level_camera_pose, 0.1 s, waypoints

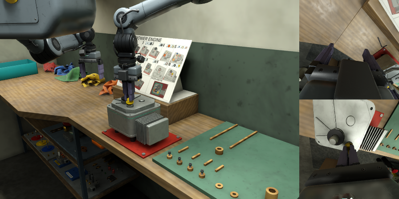R -91 331 947, 0 100 1, 92 1 -39, 9. L -304 328 1286, 0 100 0, 94 0 -34, 94. Base. Camera 521, -1 34 94, 100 4 0
R477583487500600501592501461009 L424582572500600500594500466094 B500500500

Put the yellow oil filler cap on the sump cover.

R477583487500600500541500409000
